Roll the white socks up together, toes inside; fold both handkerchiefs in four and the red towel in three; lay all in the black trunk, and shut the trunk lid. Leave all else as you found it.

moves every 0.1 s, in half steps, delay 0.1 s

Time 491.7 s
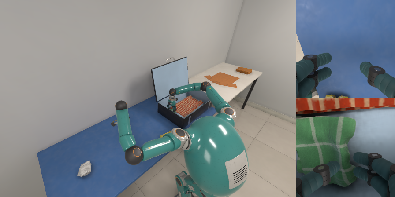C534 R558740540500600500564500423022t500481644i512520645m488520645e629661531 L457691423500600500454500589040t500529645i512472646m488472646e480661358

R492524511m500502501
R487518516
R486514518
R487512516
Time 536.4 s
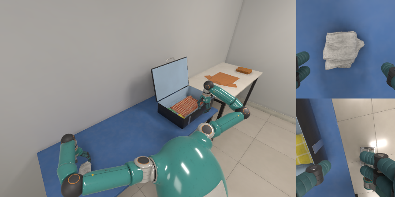C534 R613691485500600500551500414041t500470645i512528646m488529647e665665442 L382725386500600500410500457103t500561646i512441647m488440647e419661322

L503542508
L501514503500502500500
hold
hold
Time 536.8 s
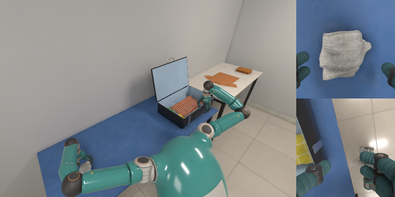C534 R613691485500600500551500414041t500470645i512528646m488529647e665665442 L382735388500600500409500459103t500561646i512441647m488440647e418662324

hold
hold
L500518500
L500538500
L500548500
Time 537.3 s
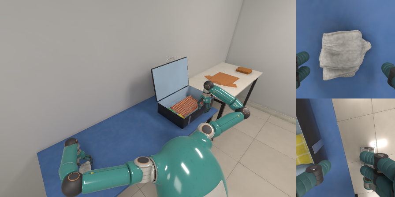C534 R613691484500600500551500414041t500470645i512528646m488529647e665665442 L382737388500600500409500459103t500561646i512441647m488440647e417663325

L498548499
L500546500
L500542500
L500526500
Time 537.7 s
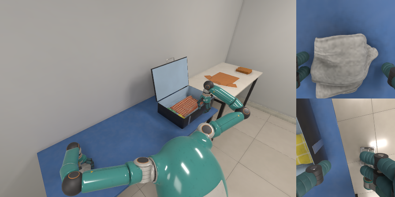C534 R613691484500600500551500414041t500470645i512528646m488529647e665665442 L382746388500600500409500459103t500561646i512441647m488440647e417664326

L500510500
hold
Lt500495500i500504500m500504500
Lt500487500i500511500m500512500
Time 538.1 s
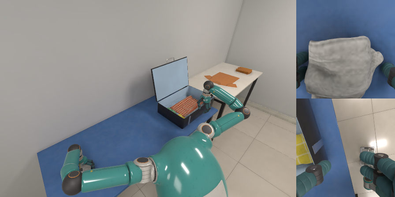C534 R613691484500600500551500414041t500470645i512528646m488529647e665665442 L382750388500600500409500459103t500561646i512441647m488440647e416665327

L500498500i500511500m500512500
Lt500492500i500511500m500512500
Lt500496500i500512500m500512500
Lt500497500i500512500m500512500
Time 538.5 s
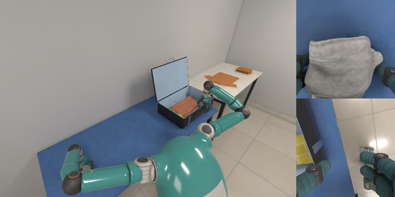C534 R613691485500600500551500414041t500470645i512528646m488529647e665665442 L382750388500600500409500459079t500549646i512452647m488452647e416665327

Lt500495500i500512500m500512500
Lt500492500i500512500m500512500
Lt500491500i500512500m500512500
Lt500489500i500512500m500511500
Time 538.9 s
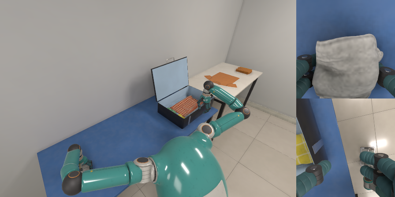C534 R613691485500600500551500414041t500470645i512528646m488529647e665665442 L382750388500600500409500459060t500543646i512466647m488467647e416665327

Lt500488500i500506500m500505500
Lt500488500i500505500m500504500
Lt500498500i500502500
Lt500487496i500513496m500513496
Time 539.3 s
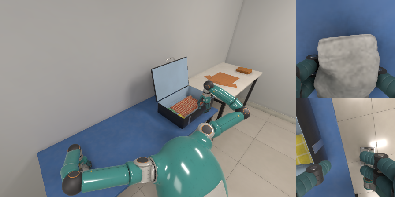C534 R613691485500600500551500414041t500470645i512528646m488529647e665665442 L382750388500600500409500459035t500529646i512477647m488476647e416665327

Lt500475490i500523492m500523492
Lt500470487i500525490m500525490
Lt500482493i500516495m500516495
Lt500490497i500509498m500509498
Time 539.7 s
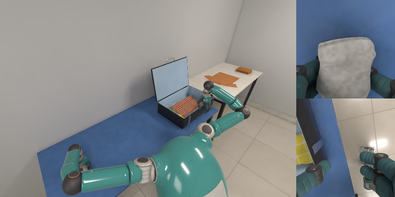C534 R613691484500600500551500414041t500470645i512528646m488529647e665665442 L382749388500600500409500459008t500516642i512491643m488490643e416665327

Lt500496500i500505500m500505500
Lt500498500i500503500m500503500
Lt500499500i500502500m500502500
L502500501t500500501i500501501m500501501
Lt500501501i500500501m500500501
hold
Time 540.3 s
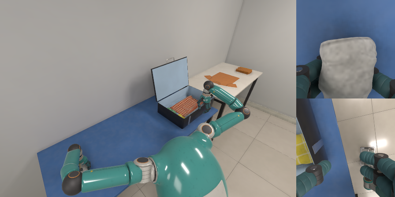C534 R613691484500600500551500414041t500470645i512528646m488529647e665665442 L382749388500600500409500459013t500520644i512490646m488489645e416665327

hold
hold
Lt500500501
Lm500500501
L502500501
Lm500501500
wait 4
L502500501
hold
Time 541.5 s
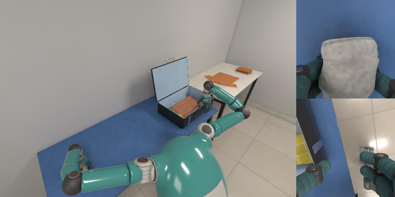C534 R613691484500600500551500414041t500470645i512528646m488529647e665665442 L383749388500600500409500459015t500521646i512489646m488489647e416665327

hold
hold
L500500500
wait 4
L502500501
hold
hold
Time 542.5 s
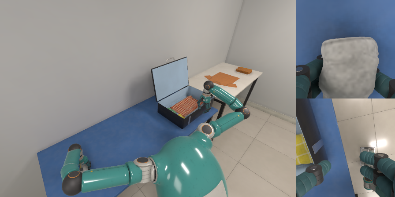C534 R613691484500600500551500414041t500470645i512528646m488529647e665665442 L383749388500600500409500459015t500521646i512489646m488489647e416665327

hold
L500462500
L500424500
L502410501
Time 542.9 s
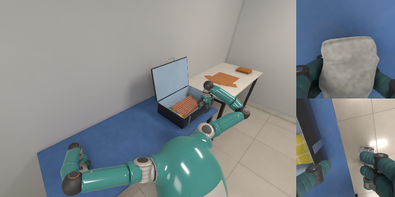C534 R613691485500600500551500414041t500470645i512528646m488529647e665665442 L383741388500600500409500459015t500521646i512489646m488489647e417663325

L507414504
L519424515
L537438528
L557456546
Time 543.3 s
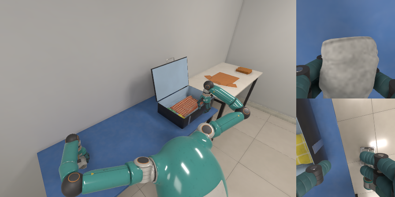C534 R613691484500600500551500414041t500470645i512528646m488529647e665665442 L387725391500600500409500459015t500521646i512489646m488489647e418661324

L574470557
L586476565
L589478567
L589480567e484504557
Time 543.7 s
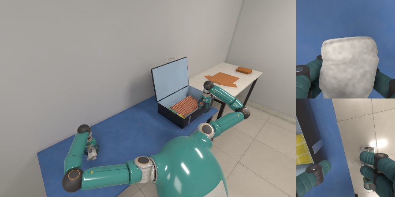C534 R613691484500600500551500414041t500470645i512528646m488529647e665665442 L402719403499600500409499459015t500521646i512489646m488489647e416662328

L589480567e486500562
L588478569
L587480566
L587480566
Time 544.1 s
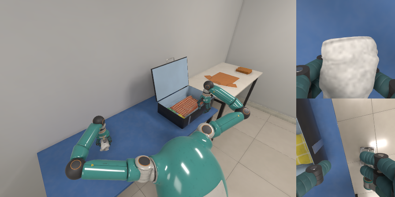C534 R613691484500600500551500414041t500470645i512528646m488529647e665665442 L422715418499600500409499459015t500521646i512489646m488489647e413663342

L589480567
L589478567
L589478567501498498500e514490595
L589480567
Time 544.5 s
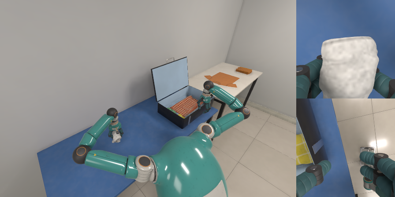C534 R613691485500600500551500414041t500470645i512528646m488529647e665665442 L443710434500600500409500458015t500521646i512489646m488489647e414663367

L589480567i500501500
L587480568
L587478568
L587480566
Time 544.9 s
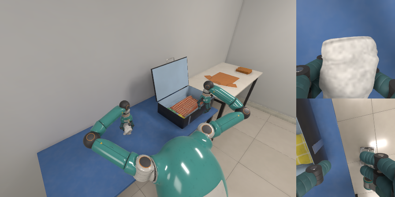C534 R613691485500600500551500414041t500470645i512528646m488529647e665665442 L460706447500600500409500458015t500521646i512489646m488489647e419662383

L589480567
L589480567e568470578
L589478567e577456569
L587478566500500500500
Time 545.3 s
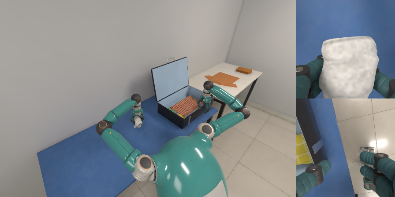C534 R613691485500600500551500414041t500470645i512528646m488529647e665665442 L481701463500600500409500458015t500521646i512489646m488489647e436655406

L587478566
L587480568
L582480563
L553488537
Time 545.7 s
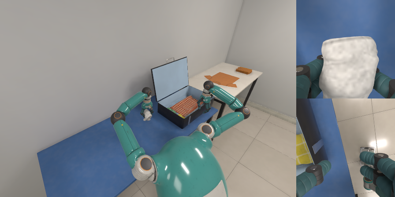C534 R613691485500600500551500414041t500470645i512528646m488529647e665665442 L498697476500600499409500458015t500521646i512489646m488489647e451652417

hold
L497500501
hold
hold
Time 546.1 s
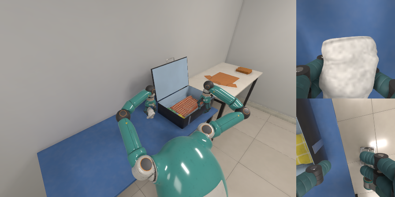C534 R613691484500600500551500414041t500470645i512528646m488529647e665665442 L502696479500600500409500458015t500521646i512489646m488489647e459652421

hold
hold
B500499500
B501497500
B501495500
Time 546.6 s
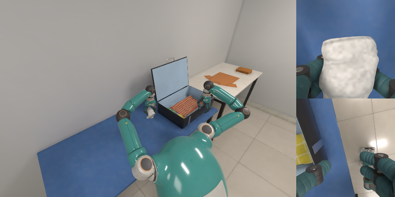C534 R613691485500600500551500414041t500470645i512528646m488529647e665665442 L502696479500600500409500458015t500521646i512489646m488489647e459652421

B501492500
B502489500
B503487500
B503485500
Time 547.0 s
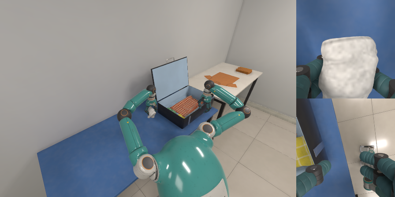C534 R616691487500600500551500414041t500470645i512528646m488529647e668665445 L505696482500600500409500458015t500521646i512489646m488489647e462652424

B504482500
B504480500
B504478500
B505476500
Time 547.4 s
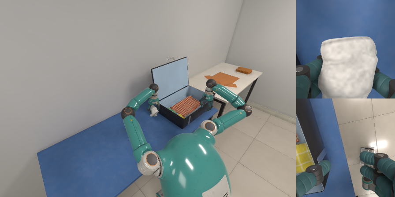C534 R621691492500600500551500414041t500470645i512528646m488529647e673665450 L510696486500600500409500458015t500521646i512489646m488489647e467652428

B505473499
B506471499
B506470500
B506468500
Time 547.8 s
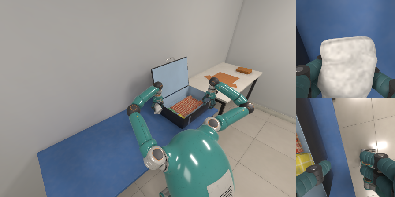C534 R630691499500600500550500414041t500470645i512528646m488529647e682665457 L519696494500600500409500458015t500521646i512489646m488489647e475652436

B507467500
B507465500
B507464500
B507463500
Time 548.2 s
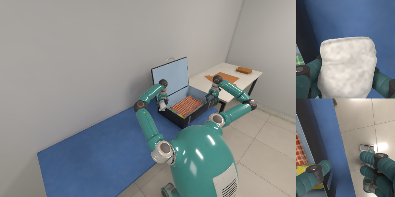C534 R641691509500600500550500414041t500470645i512528646m488529647e693665467 L530696504500600500409500458015t500521646i512489646m488489647e486652446

B508462499
B508461499
B508461500
B508460500
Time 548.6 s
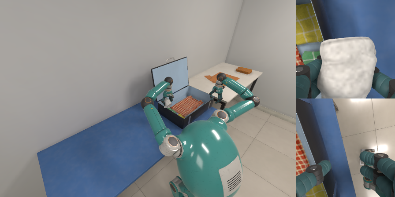C534 R654691520500600500550500414041t500470645i512528646m488529647e705665478 L543696515500600500409500459015t500521646i512489646m488489647e499652457

B508460500
B508459500
B508459500
B508460499
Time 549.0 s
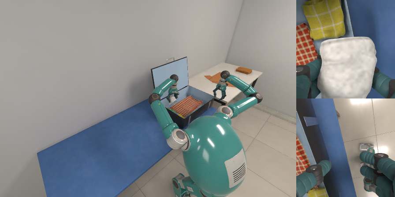C534 R667691532500600500550500414041t500470645i512528646m488529647e718665490 L556696527500600500409500459015t500521646i512489646m488489647e512652469

B508461499
B508461500
B508461500
B507462500
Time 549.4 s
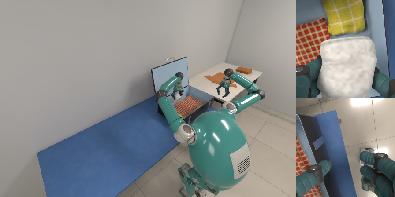C534 R682691545500600500550500413041t500470645i512528646m488529647e735665504 L571696540500600500409500459015t500521646i512489646m488489647e528652484

B507463500
B507465500
B507466499
B506468499
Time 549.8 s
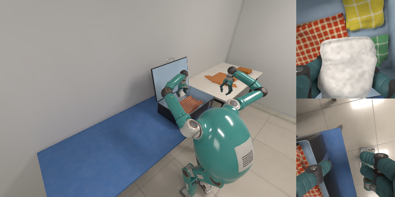C534 R694691556500600500550500413041t500470645i512528646m488529647e747665514 L583696551500600500409500459015t500521646i512489646m488489647e540652494

B506469500
B506471500
B506473500
B505475500
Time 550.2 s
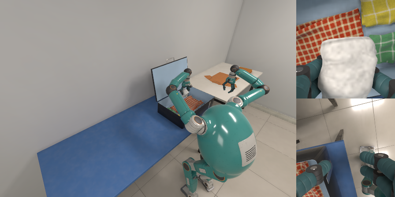C534 R703691564500600500550500413041t500470645i512528646m488529647e754665521 L592696559500600500409500459015t500521646i512489646m488489647e548652501

B504477500
B504479500
B504481500
B503484500
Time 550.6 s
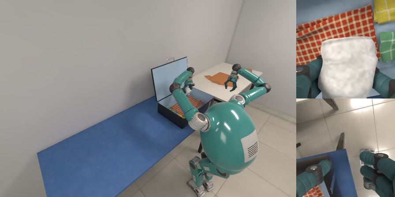C534 R711691570500600500550500413041t500470645i512528646m488529647e762665528 L600696566500600500409500459015t500521646i512489646m488489647e556652508

B503486500
B502489500
B502491500
B501494500
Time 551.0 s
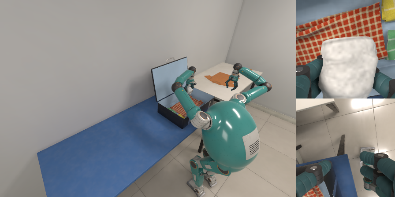C534 R716691575500600500550500413041t500470645i512528646m488529647e767665532 L604696570500600500409500459015t500521646i512489646m488489647e560652512

B501496500
hold
hold
hold
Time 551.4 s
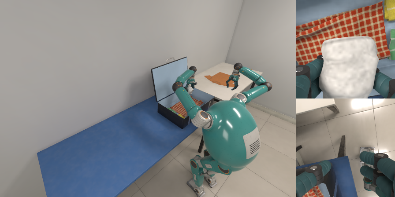C534 R717691576500600500550500413041t500470645i512528646m488529647e768665533 L606696571500600500409500459015t500521646i512489646m488489647e562652513

L496542495
L493584492
L489602490
L489598492
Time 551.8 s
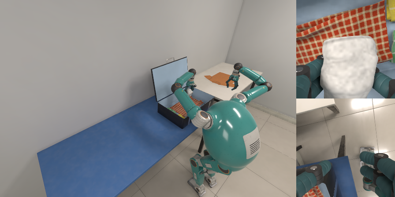C534 R717691576500600500550500413041t500470645i512528646m488529647e768665533 L605707570500600500409500459015t500521646i512489646m488489647e557659513

L491598491
L491594491
L493584492
L494576495
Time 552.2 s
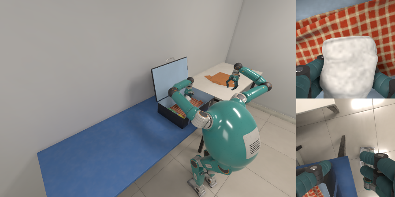C534 R717691576500600500550500413041t500470645i512528646m488529647e768665533 L603726568500600500409500459015t500521646i512489646m488489647e553666513

L497562496
L499552497
L500546500
L500542500
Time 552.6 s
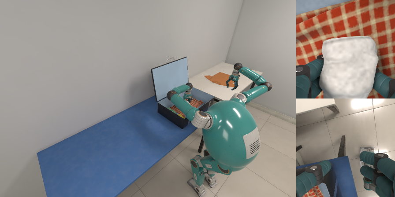C534 R717691576500600500550500413041t500470645i512528646m488529647e768665533 L602741567500600500409500459015t500521646i512489646m488489647e552675514

L500526500
L500508500
hold
L500500500
hold
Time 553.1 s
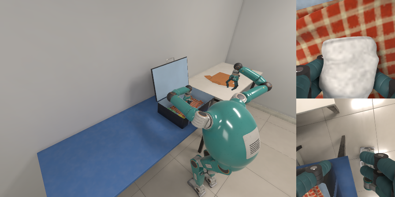C534 R717691576500600500550500413041t500470645i512528646m488529647e768665533 L602746567500600500409500459015t500521646i512489646m488489647e552677514

hold
Lt500502500i500496501m500497501
Lt500511500i500484501m500484501
Lt500518499i500473500m500474500
Lt500517499i500475499m500475499
hold
